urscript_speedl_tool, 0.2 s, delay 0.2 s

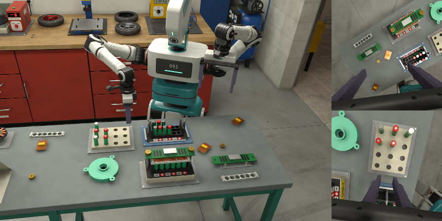R -155 953 1251, 1 100 0, -15 0 99, 36. L 251 700 1170, 0 100 0, -97 0 23, 128. Base. Camera 1094, 2 58 81, 100 -4 0

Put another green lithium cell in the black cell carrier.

speedl(in_tool([0.220, 0.011, 0.068, 0.00, 0.00, 0.00]), a=5) # right
rq_move(183) # right
speedl(in_tool([0.000, 0.000, 0.000, 0.00, 0.00, 0.00]), a=5) # left
rq_move(0) # left
set_base([0.000, 0.000, 0.00])
